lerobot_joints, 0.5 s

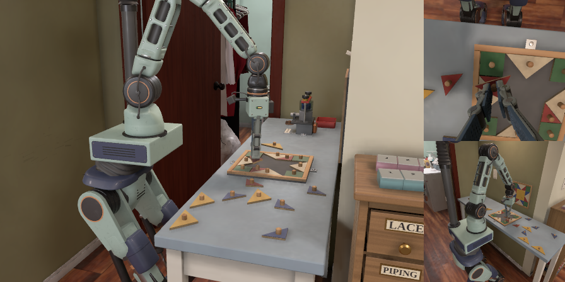R joints -12 15 -5 126 1 40 -14, 400 45 72, -1 -1 -100, -34 94 -1, 12. Torso joints 337. Base. Camera 668 -1214 461, -30 92 -27, 95 31 0
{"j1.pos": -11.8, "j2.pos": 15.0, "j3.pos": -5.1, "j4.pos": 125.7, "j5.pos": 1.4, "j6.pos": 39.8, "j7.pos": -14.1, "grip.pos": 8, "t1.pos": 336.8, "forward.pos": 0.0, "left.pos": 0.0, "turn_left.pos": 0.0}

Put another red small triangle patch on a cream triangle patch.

{"j1.pos": -19.1, "j2.pos": 15.3, "j3.pos": 2.4, "j4.pos": 125.4, "j5.pos": -0.6, "j6.pos": 39.7, "j7.pos": -17.3, "grip.pos": 0, "t1.pos": 336.8, "forward.pos": 0.0, "left.pos": 0.0, "turn_left.pos": 0.0}
